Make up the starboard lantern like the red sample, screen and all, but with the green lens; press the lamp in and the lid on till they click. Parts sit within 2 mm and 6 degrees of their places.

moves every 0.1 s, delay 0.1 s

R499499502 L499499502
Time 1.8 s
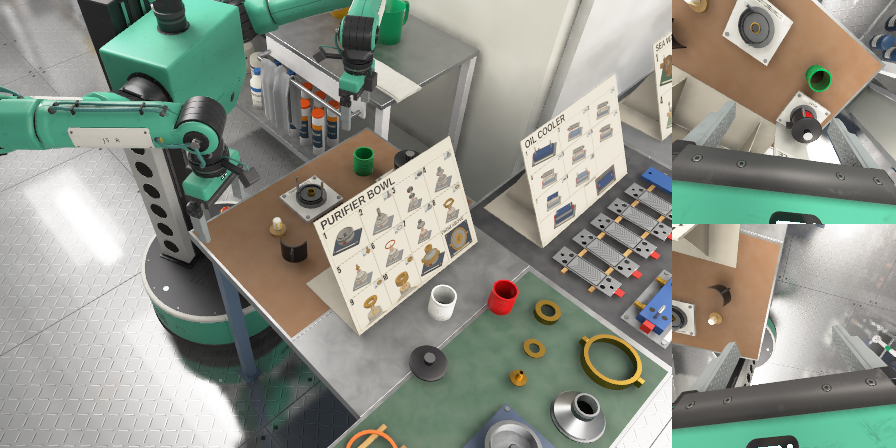C549 R444689424499600500460499408110e352640432 L509708526500600500541500591110e520667618

B496496494
B487487480
B476476463
L493497497 B469469451
B467468449
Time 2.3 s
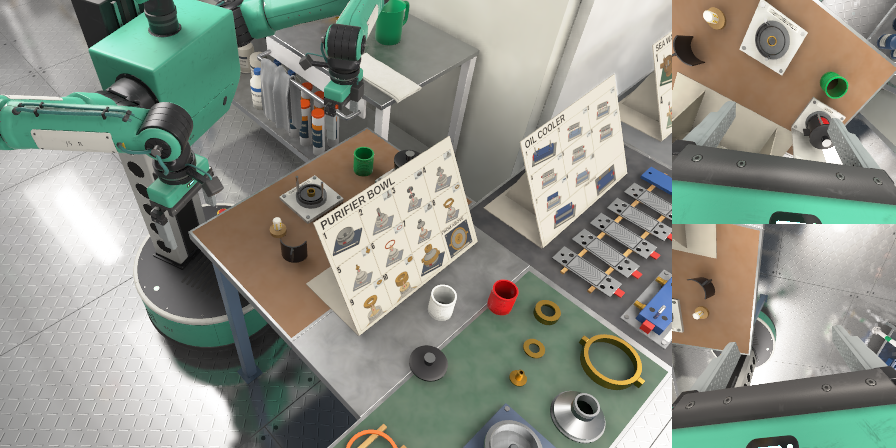C549 R425689418499600499453499412110e337640432 L497709514499600500548500588110e516667608

B472472457
R505498503 B483482472
hold
hold
hold
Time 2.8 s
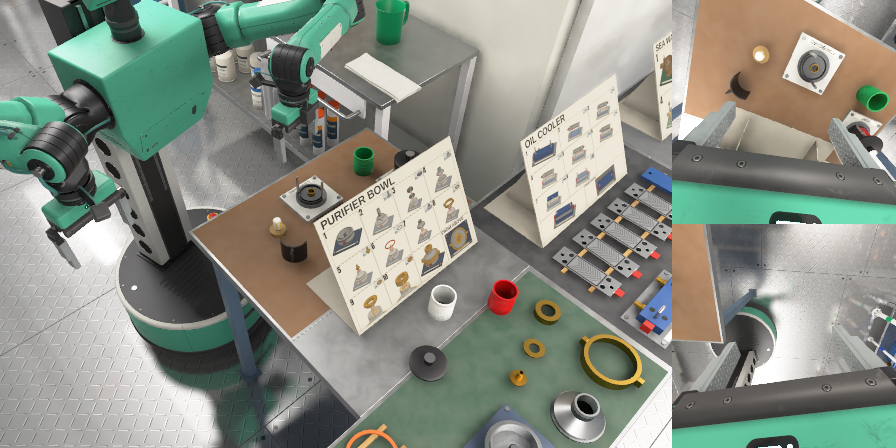C549 R394689409500600500444500417110e305639433 L476708497500600501557499582110e504667585

hold
hold
hold
hold
hold
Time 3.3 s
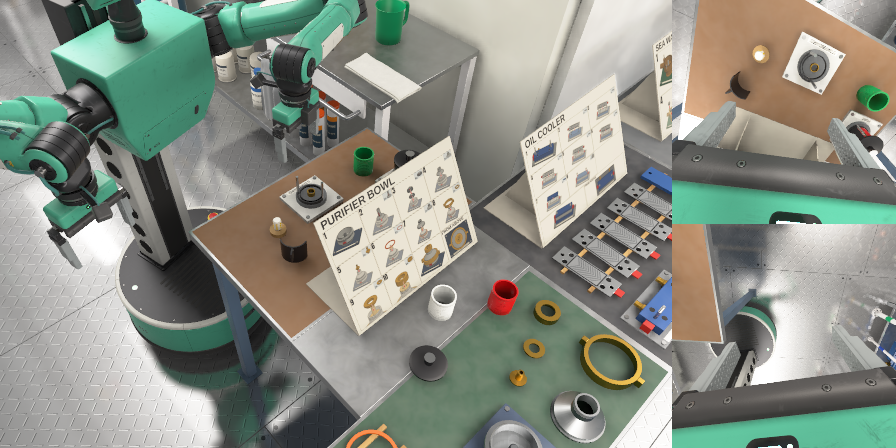C549 R393689408500600500444500417110e304640433 L475708497500600501557500582110e504667585

hold
hold
L495508499500499500493
L491519496500497500479
L488532493500496500500
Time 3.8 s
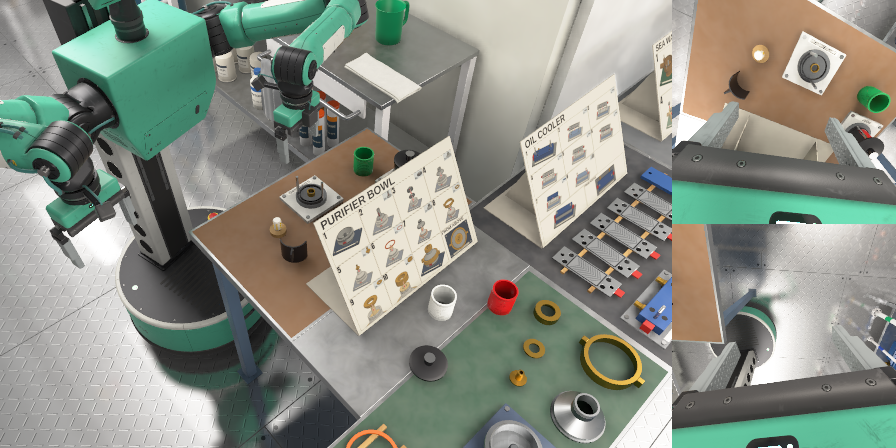C549 R394689409499600500444499417110e304640433 L475711496500600500556500583093e504668585

L485540491500495500486
L482545491500494500500
L481545490499494499486
L481545490499494499500e498519482
L481545490499495500488e497518482
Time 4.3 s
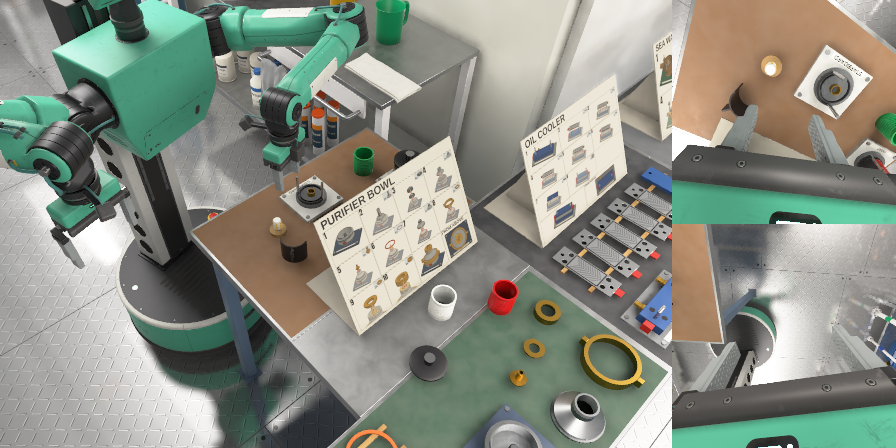C549 R394689409499600500444499417110e304640433 L466733491500600500547499588061e504677577

L483542491499495500500
L486537492500495500500
L491528495
L496518499
L498509501
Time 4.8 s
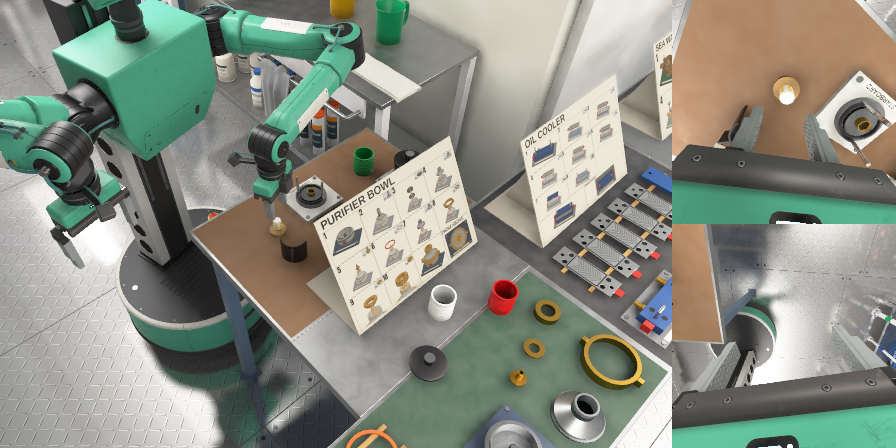C549 R394689409499600500444499417110e305640433 L459753486500600501541499591049e502686568

hold
L500499501
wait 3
L500499502
L500498503
hold
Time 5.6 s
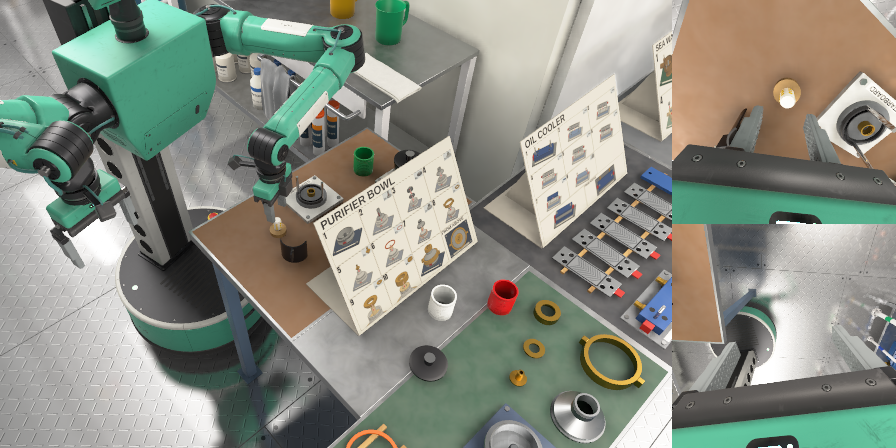C549 R394689409499600500444499417110e304640433 L459754486500600500541499591049e502688568

hold
hold
L498507503499499500495
L497515505499499500493
L498520505500500500500
L498521504
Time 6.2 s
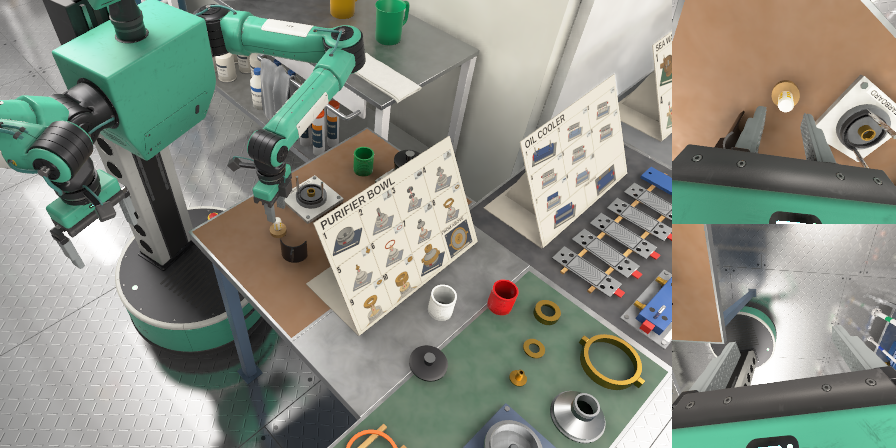C549 R394689409499600500444499417110e304640433 L459757487500600500540500592042e503689569

L499520502
L499518502
L500515501
L500512501
L500507502
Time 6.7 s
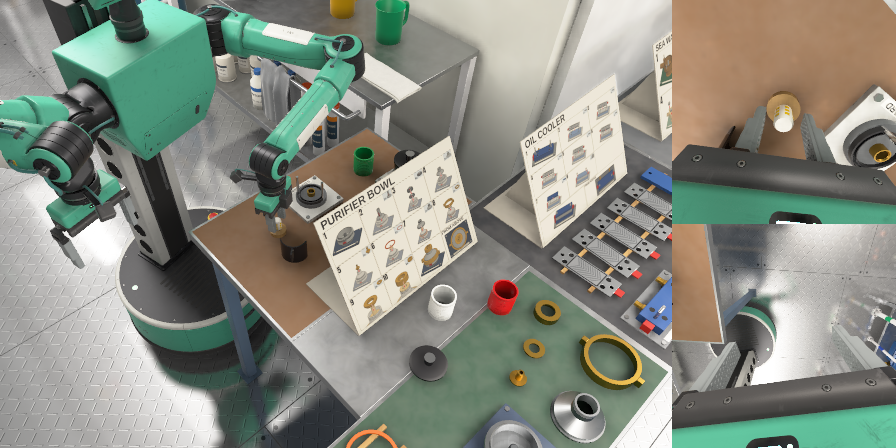C549 R394689409499600500444499417110e304640433 L458767488500600500540500592042e503695568

hold
L500499501
L499499501500500500460
L499499501500500500460
L500499501500500500469
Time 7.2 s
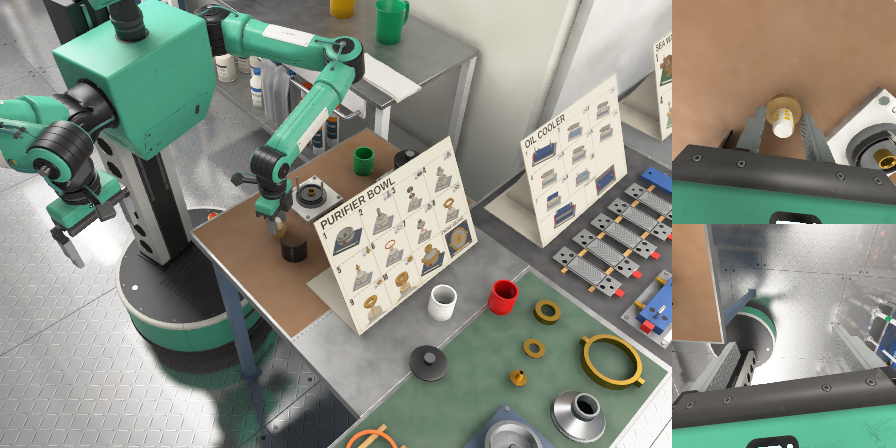C549 R394689409499600500444499417110e304640433 L458769488500600500540500592032e503696568

hold
hold
hold
L499488501
L499476501
L500465501
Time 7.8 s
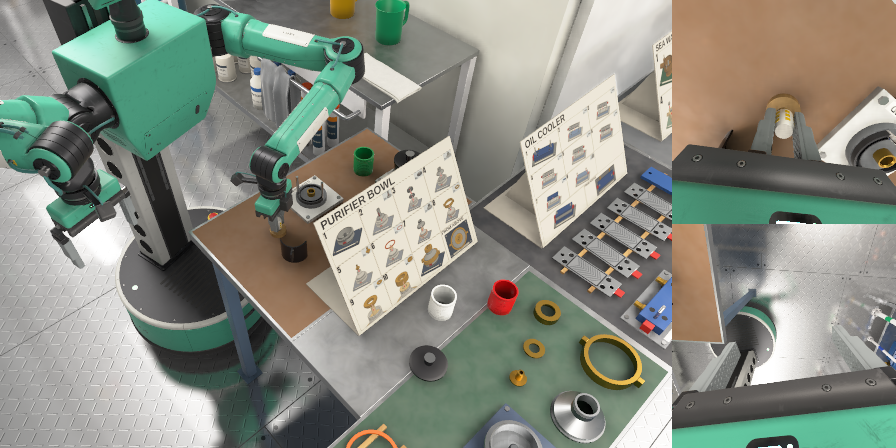C549 R394689409499600500444499417110e304640433 L458768488500600500540500592021e503695568

L500459502500499500500
L501454503500495500500e500474506
L502451505500490500500e499471507
L507451511500486500500
L512455519500484500500
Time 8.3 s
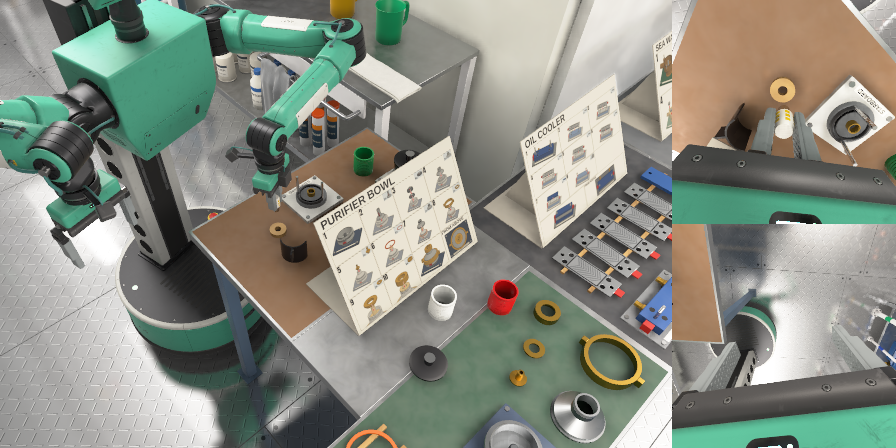C549 R394689409499600500444499417110e304640433 L459749488500600500536500593021e503683571

L520465529500484501500
L525478538500484501500
L529492542500484500500
L529503542500484500500e510501547
L526517537500484500500
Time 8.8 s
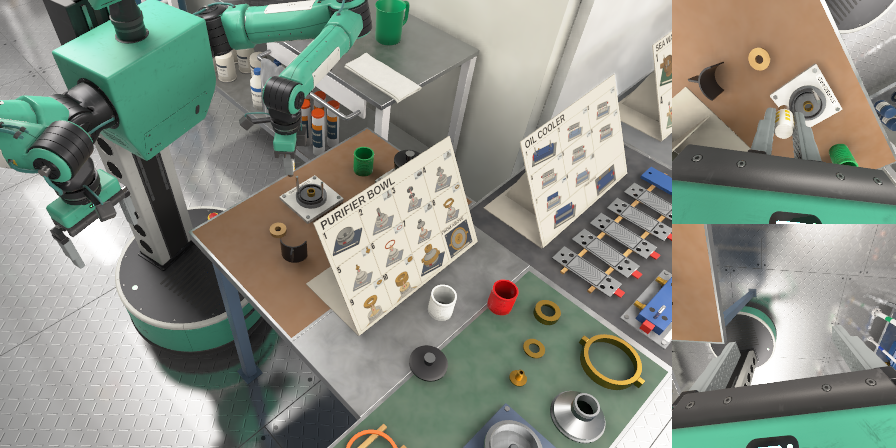C549 R394689409499600500444499417110e305640433 L468731502500600500508500600021e507676590

L521529530500484500500
L513536519501487500500
L505535509501492500500
L501528503500496499500
L500520501
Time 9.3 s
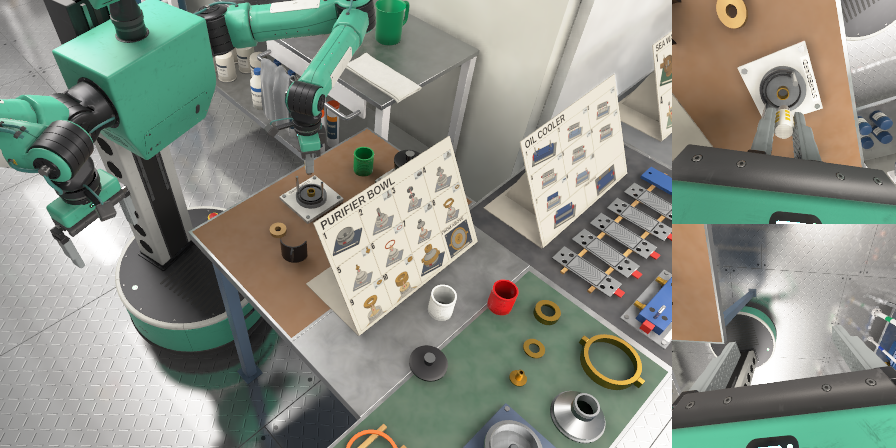C549 R394689409499600500444499417110e304640433 L479746517500600500480500598021e510683604

L499510501
hold
hold
hold
L501500501
L502502500
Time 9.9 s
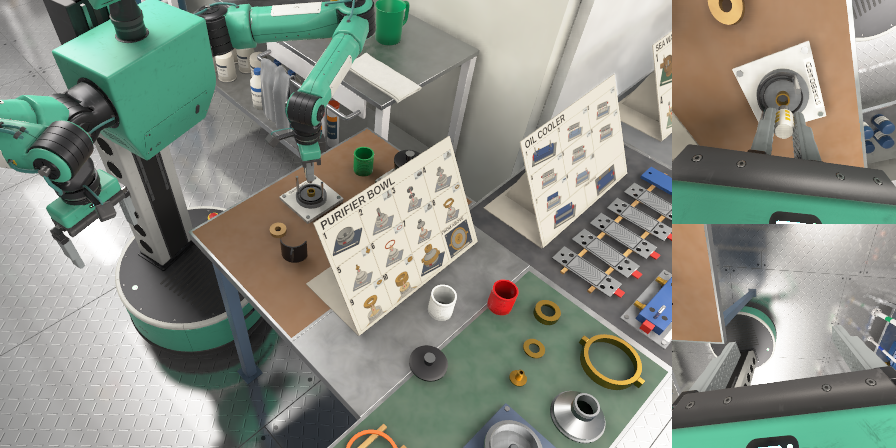C549 R394689409499600500444499417110e304640433 L479752517500600500479500598021e511686604

L501509500
L500515501
L500516502e500506497
L500514502500500500500
L500508501
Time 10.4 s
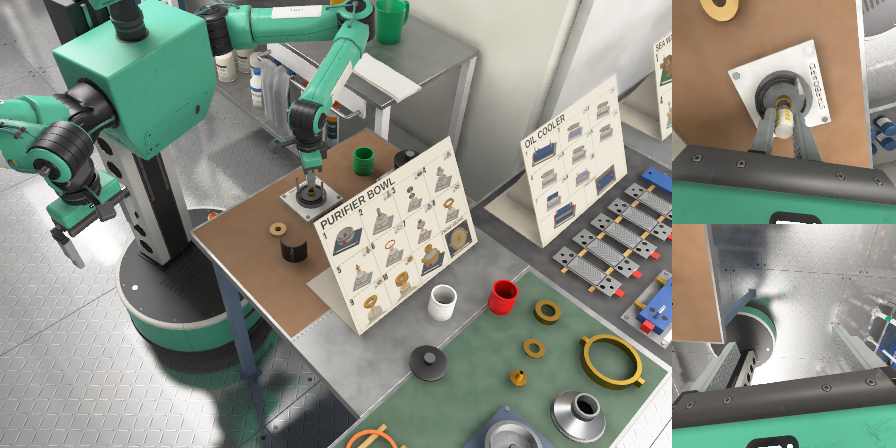C549 R394689409499600500444499417110e304640433 L479758516500600500479500598021e511688603

hold
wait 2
L500500501
L500501501
L499505502
L499509502
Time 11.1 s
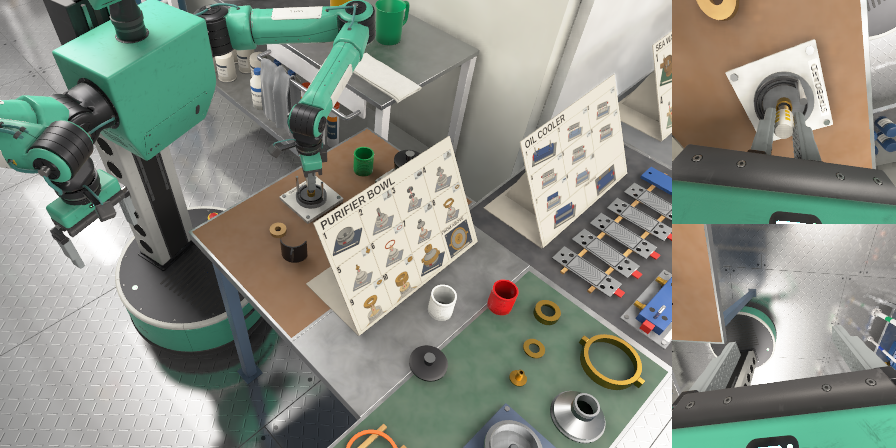C549 R394689409499600500444499417110e304640433 L479760516500600500479500598021e511689603

L500512501
L500513501
L500511501
L500512502
L500513502
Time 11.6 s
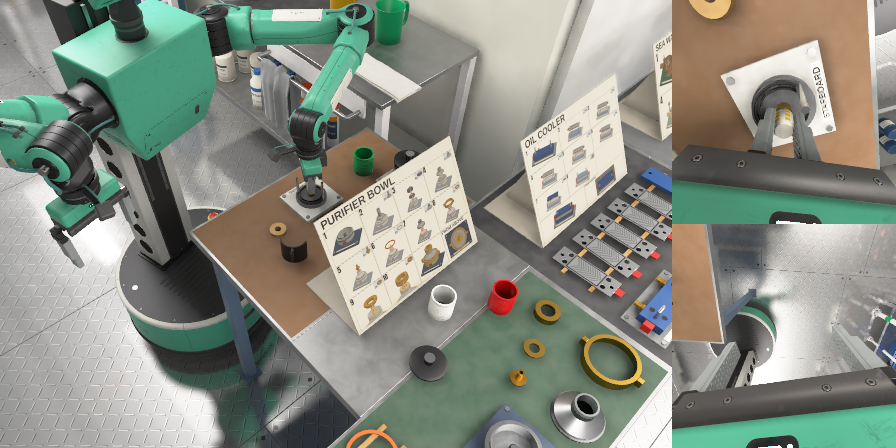C549 R394689409500600500444499417110e305640433 L479764516500600500479500598021e511692602

L500512502
L500508502
L500503502
L500499502
L500497502
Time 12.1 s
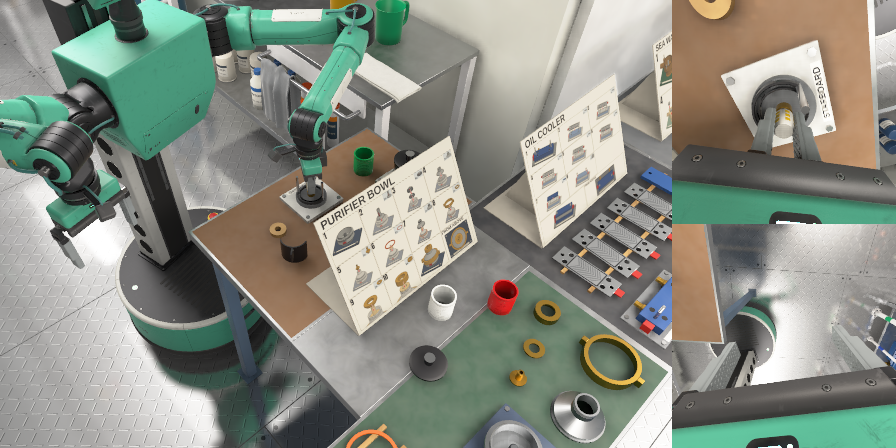C549 R394689409499600500444499417110e305640433 L479764516500600500479500598021e511692602

hold
hold
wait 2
L500499501
hold
hold
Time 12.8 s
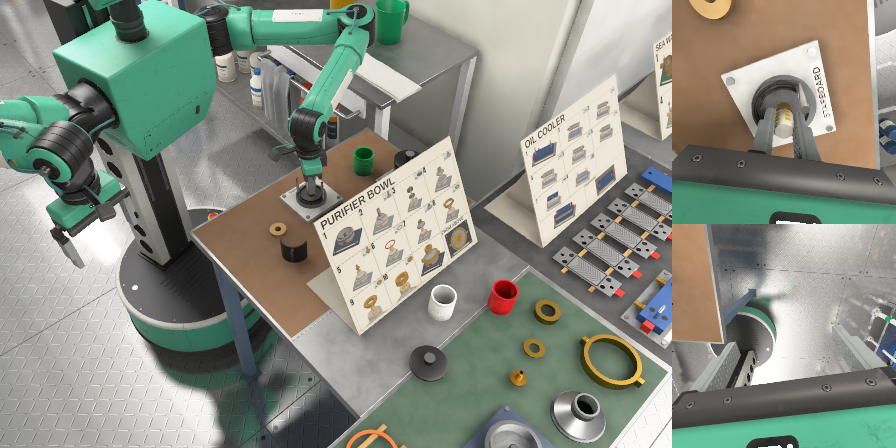C549 R394689409499600500444499417110e304640433 L479764516500600500479500598021e511692603

hold
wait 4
L500499501500500500512
hold
hold
hold
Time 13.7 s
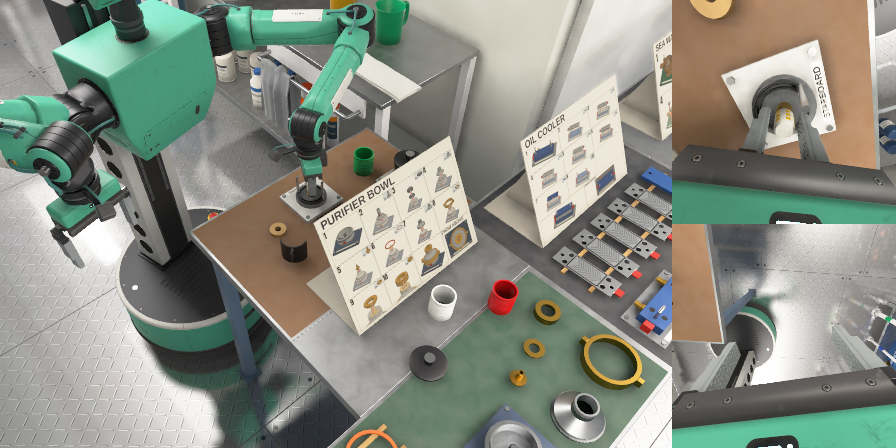C549 R394689409499600500444499417110e304640433 L479763516500600500479500598033e511692602

L499497502
L499485502
L500472502
L500461502
L503457504500499500508
L513457512
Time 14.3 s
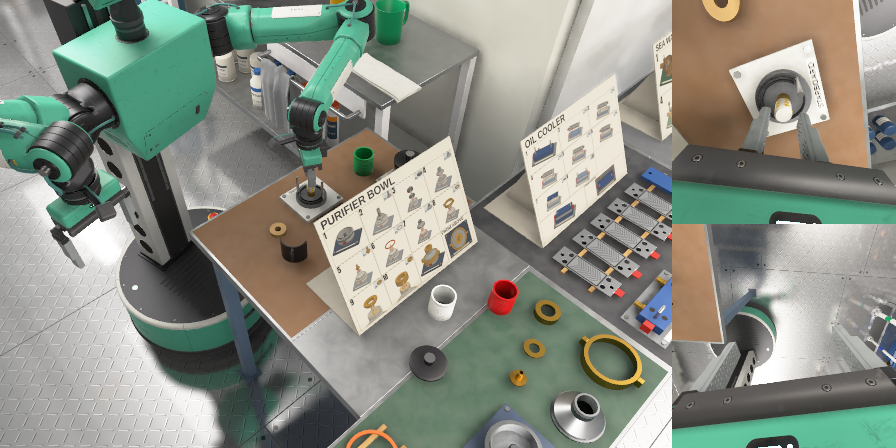C549 R394689409499600500444499417110e304640433 L479753517500600500479500598033e511687604

L524462522500498500516
L533473531e497489537
L539485535500498500512
L541494537
L541500537500498500511
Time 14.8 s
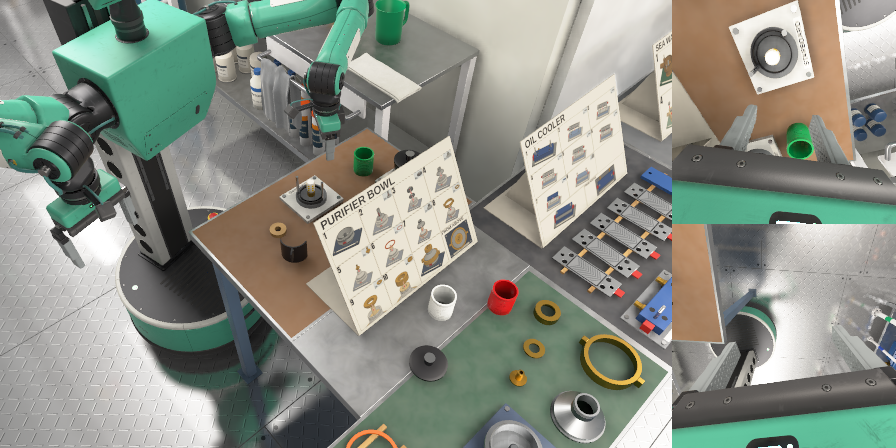C549 R394689409499600500444499417110e305640433 L493737528500600500476500597065e510680620

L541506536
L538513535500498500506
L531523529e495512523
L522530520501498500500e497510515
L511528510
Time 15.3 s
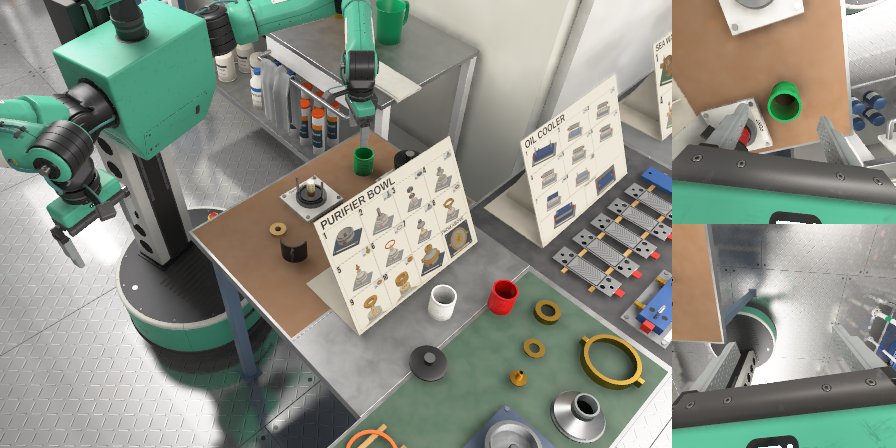C549 R394689409499600500444499417110e304640433 L513742546500600499473500596082e506686639

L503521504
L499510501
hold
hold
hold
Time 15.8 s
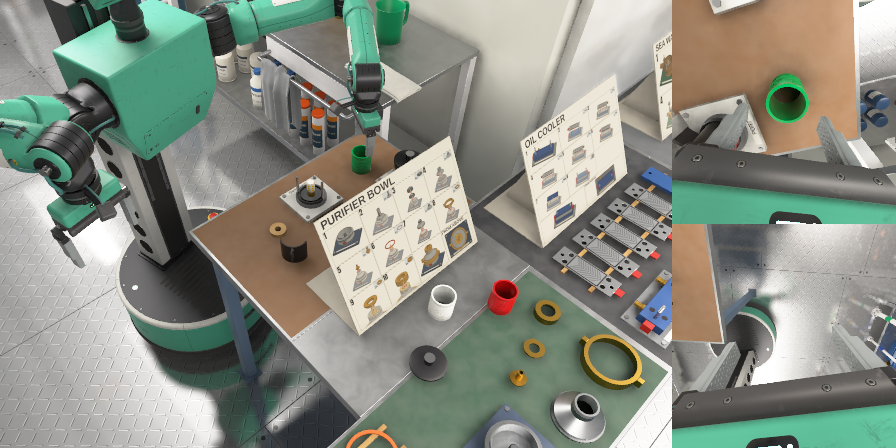C549 R394689409499600500444499417110e305640433 L516751548500600500472500596082e506689641

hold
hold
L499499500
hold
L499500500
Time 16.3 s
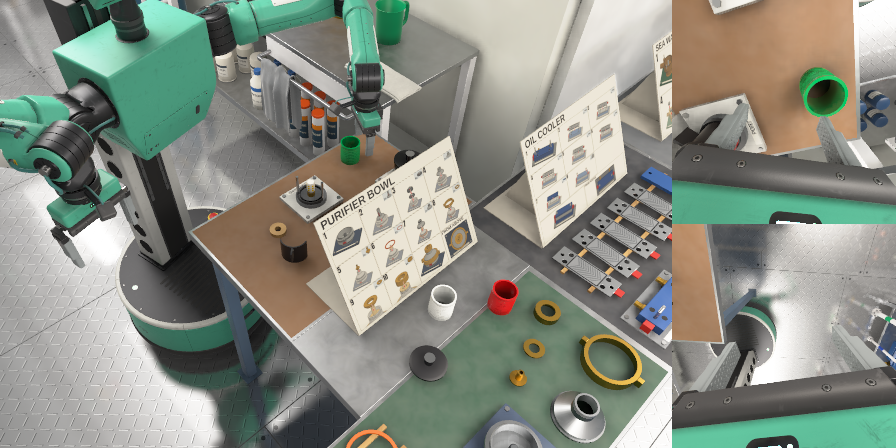C549 R394689409499600500444499417110e305640433 L516751548500600500472500596082e506689641

hold
hold
L499499502
L494501507
L489503513500500499496
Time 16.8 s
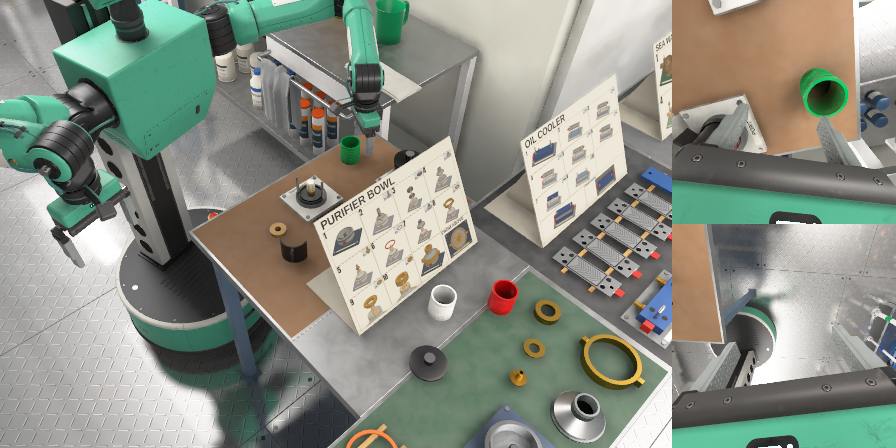C549 R394689409499600500444499417110e305640433 L516752548500600500472500596082e506690641

L485506519
L483507522
L484511520
L487514516
L493517510
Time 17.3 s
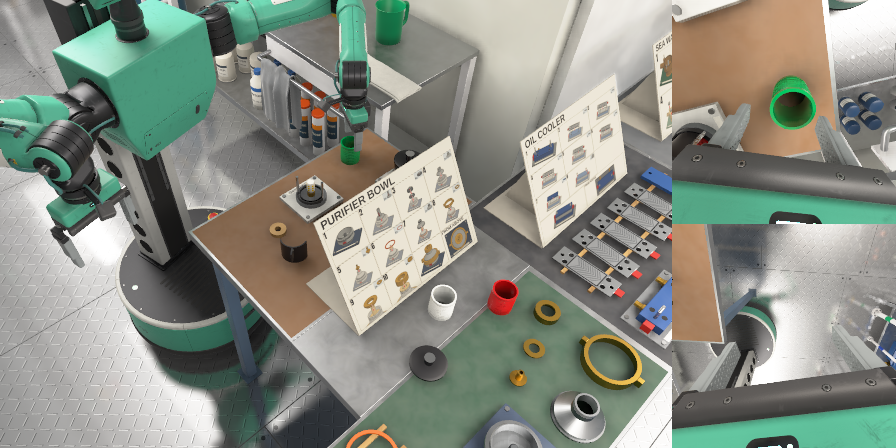C549 R394689409499600500444499417110e305640433 L508756558501600500472500596078e503692650

L497518504
L499517501
L499514500
L500508501
L500502501
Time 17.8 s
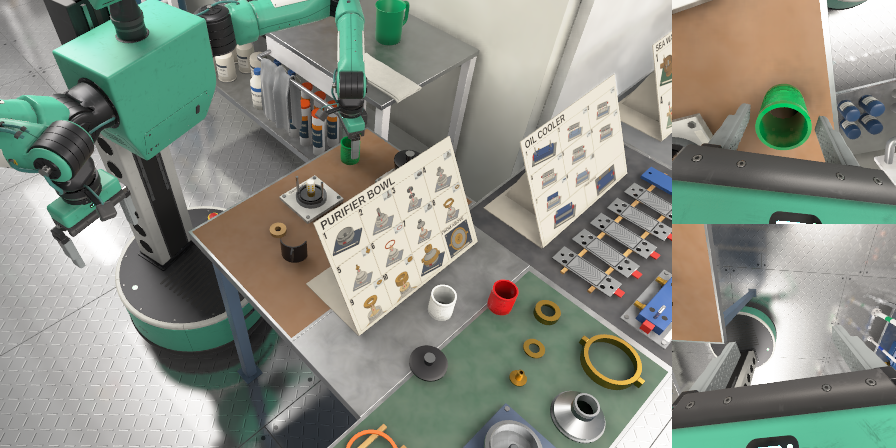C549 R394689409499600500444499417110e305640433 L507765559500600500472500596078e502695651

hold
L499499500500500500460
L499499500500500500460
L499499501500500500460
L499499501499500500490
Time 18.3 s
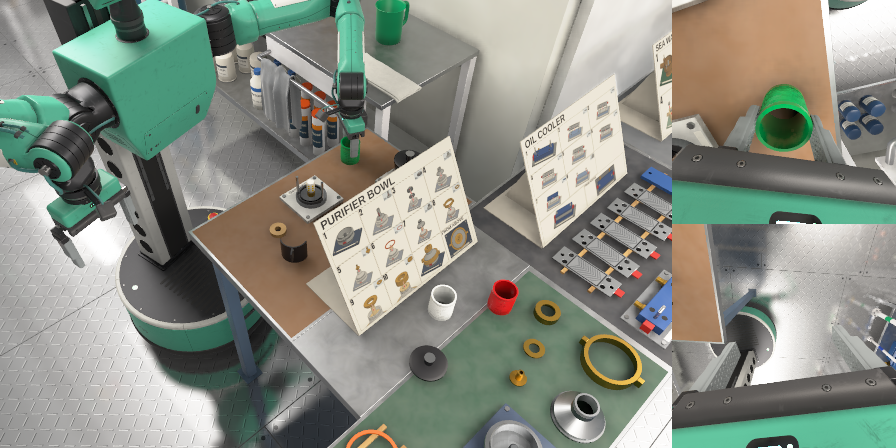C549 R394689409499600500444499417110e305640433 L507765559500600500472500596057e502696651

L499499501499500500490
L500499501500500500490
hold
hold
hold
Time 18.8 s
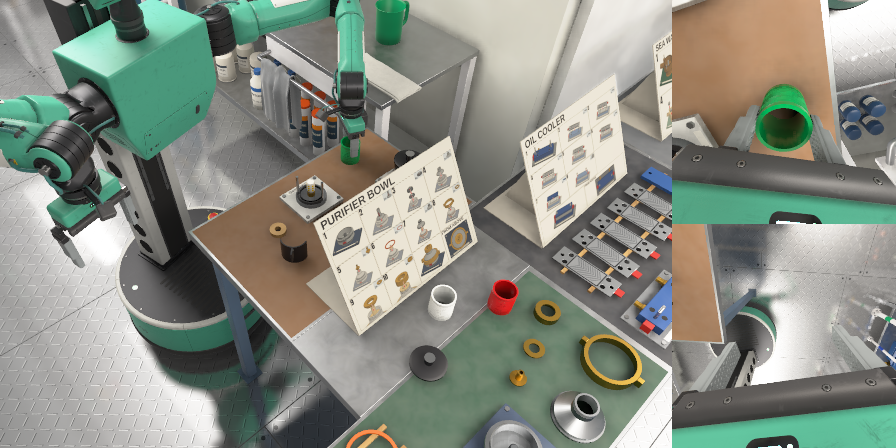C549 R394689409499600500444499417110e305640433 L507765559500600500472500596057e502696652

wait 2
L499488500e500493500
L499475500e499487501
R499499501 L499463500
L499456500
L497451497
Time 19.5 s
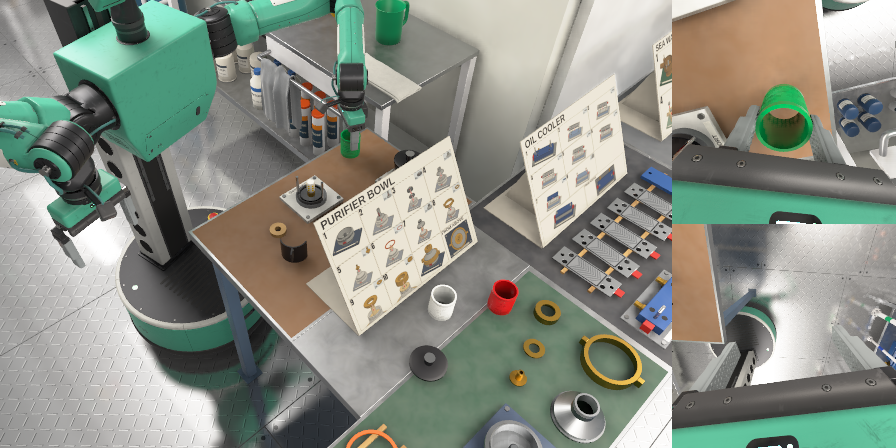C549 R394689409499600500444499417110e305641434 L507756559500600500472500596057e502692652

L494450493500498500500
L488452484
L482458474500498501500e509478471
L476469464500498501500e511477461
L472481458500497500500
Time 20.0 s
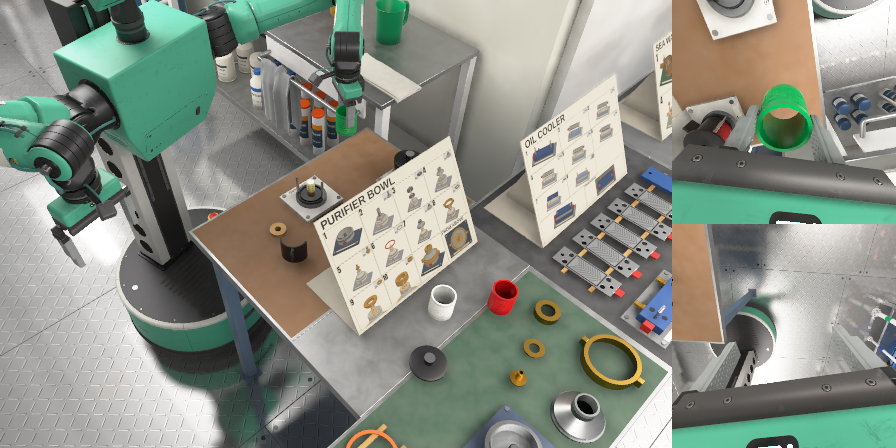C549 R394689409499600500444499417110e305640434 L503731552500600500470500595057e503682646

L470491455
L470498455499498500500
L469505455499498500500
L471511457499498500500e504495449
L476521465500498500500
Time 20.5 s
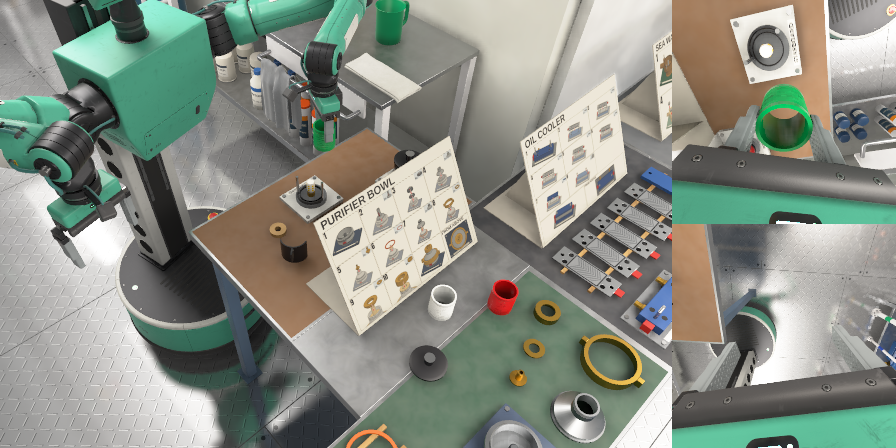C549 R394689409499600500444499417110e305640433 L487728529500600500465500594057e509676619

L481528473499498500500
L489528486
L496521496499499500500
L499512501
hold
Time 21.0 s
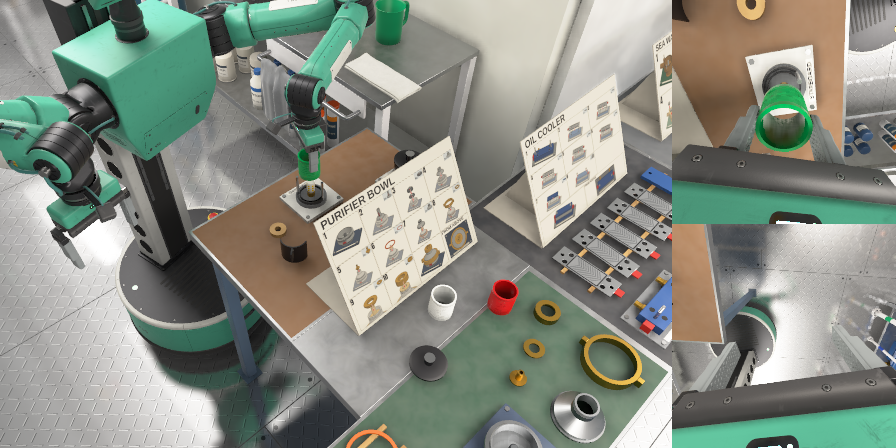C549 R394689409499600500444499417110e305640433 L479740516500600500463500593057e510679604

hold
hold
hold
hold
L501499502
hold
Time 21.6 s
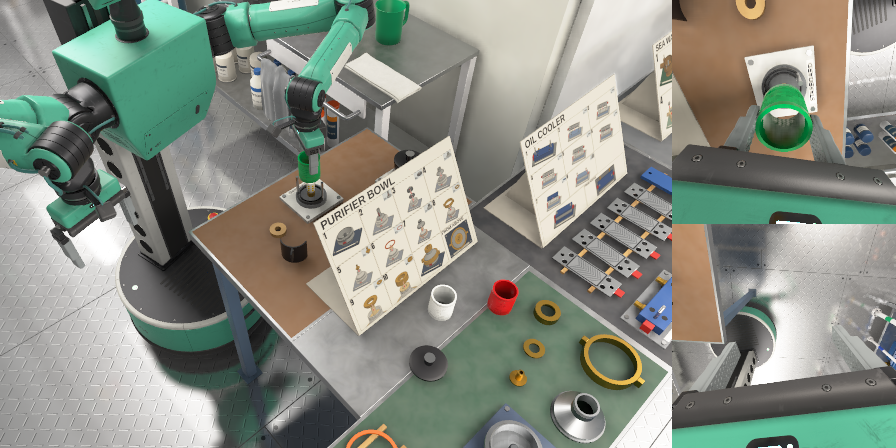C549 R394689409499600500444499417110e304640433 L479741516500600500463500593057e510680604

hold
hold
L500509502
L500519502501500499500
L500527502
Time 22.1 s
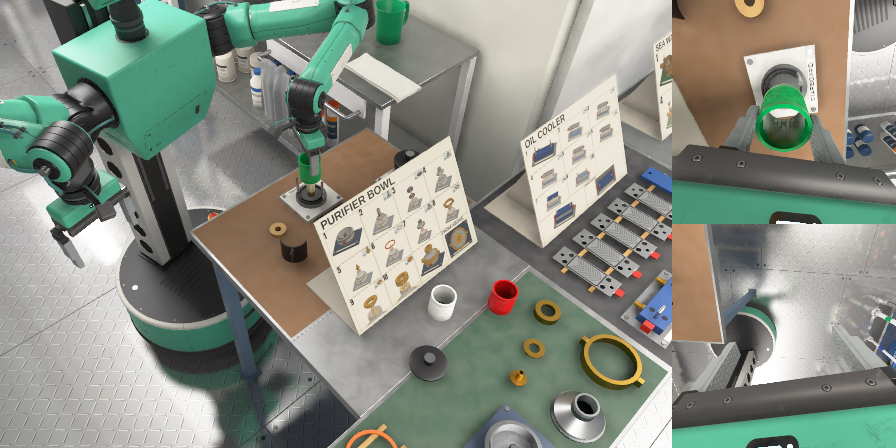C549 R394689409499600500444499417110e305640433 L479744517500600500463500593057e510680605

L500529501
L500526502e501510497
L500517501e501506499
L499508501
hold
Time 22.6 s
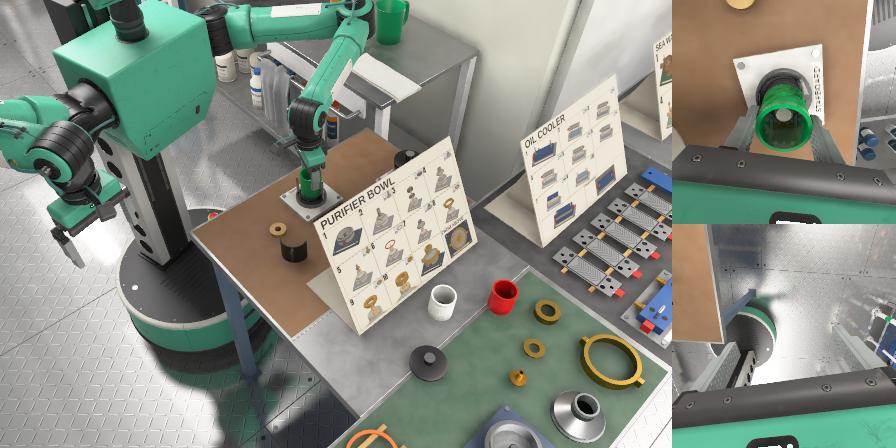C549 R394689409499600500444499417110e305640433 L480756517501600501463499593057e511686603

L500499501
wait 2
L500500501
L500502501
L499503501
L499504502
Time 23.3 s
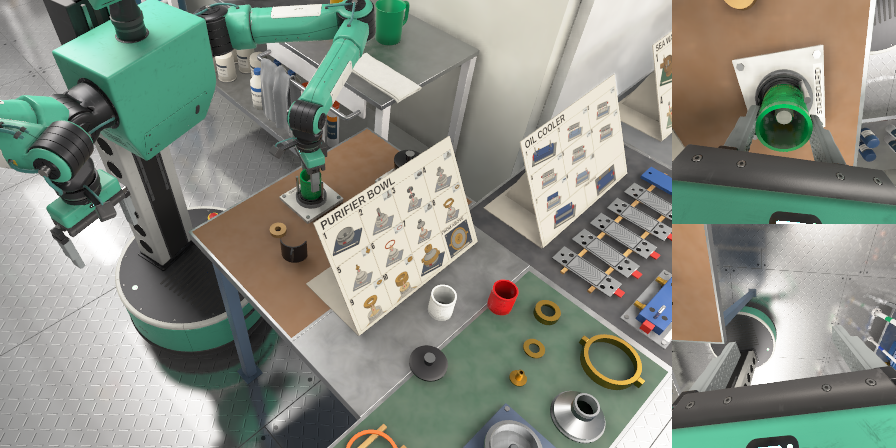C549 R394689409499600500444499417110e305640433 L480757516501600501463500593057e511687603

L500505502
L500505501
hold
hold
L500501502500500500511
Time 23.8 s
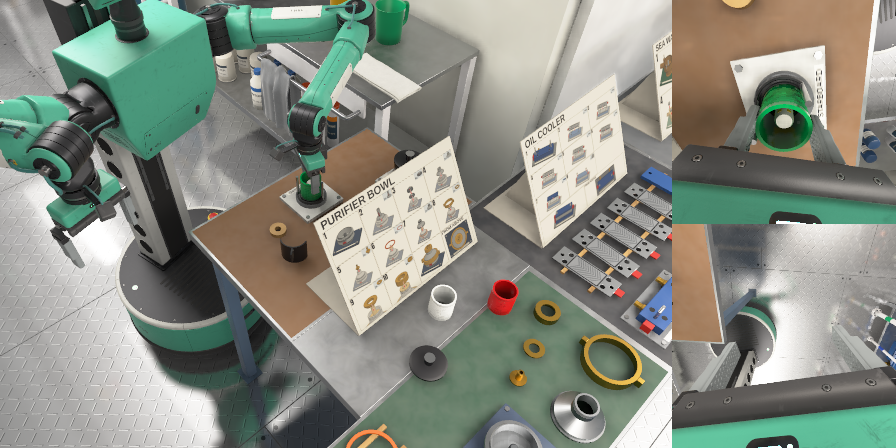C549 R394689409499600500444499417110e305640433 L480759516501600501463500593057e511688602

hold
hold
L499499501
L499497501
L499488501
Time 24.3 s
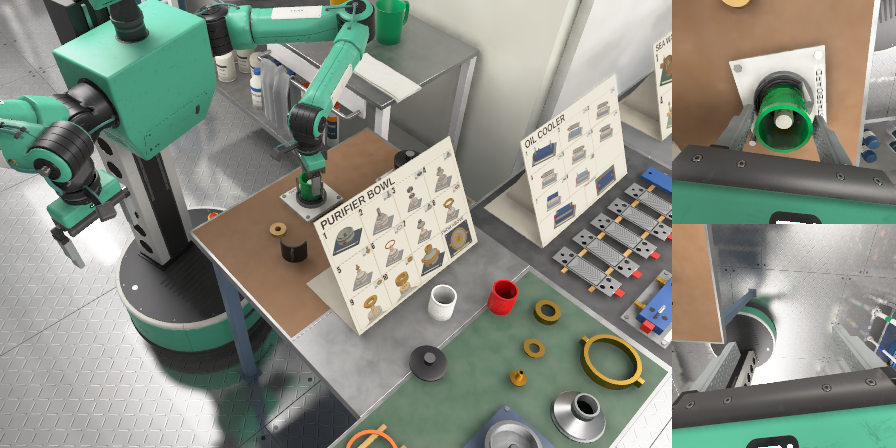C549 R394689409499600500444499417110e305640433 L480760517501600501463499593068e511688602

L500478501500499500500
L499466498499495500500
L498459493499489500494
L496462480500482500500e494478479
L494469466500476500494
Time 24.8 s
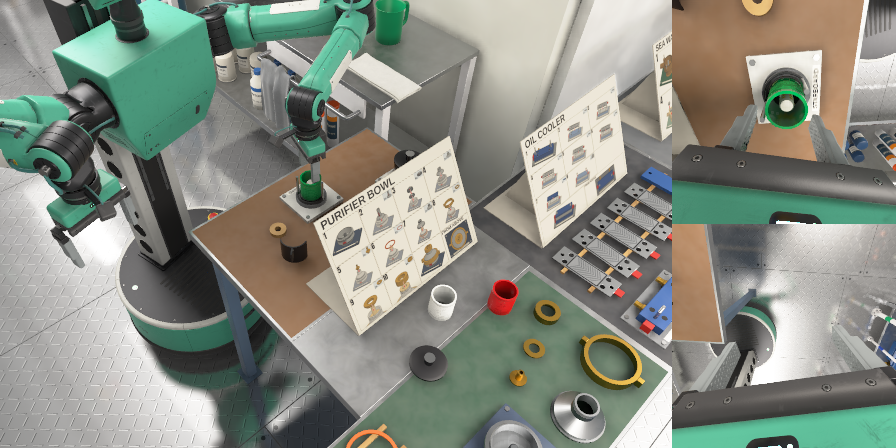C549 R394689409499600500444499417110e304640433 L479744514501600500452500588062e510682602

L492479456500475500500
L491487452499477500493
L491493451499479500500
L491497451499479500494
L491501451499479500500e481498452
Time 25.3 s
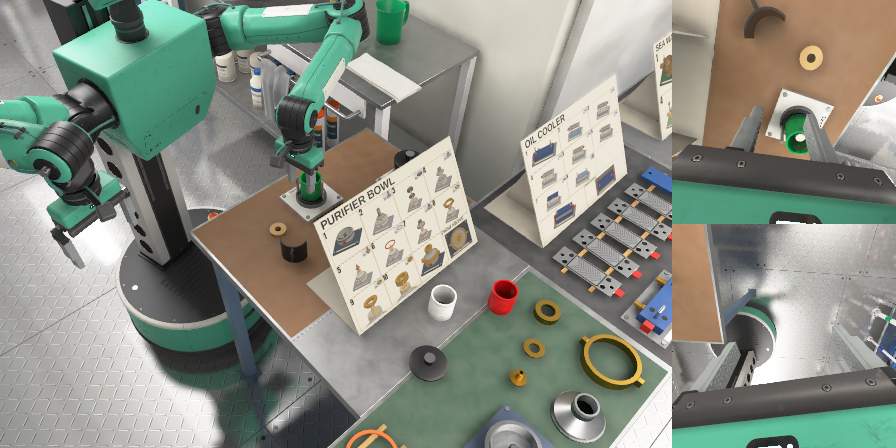C549 R394689409499600500444499417110e305640433 L475736489500600501420499560043e505676580

L491504451499479500494
L491508452499478499500
L492515455499476499497
L494524465499477499500
L496530477499479500500
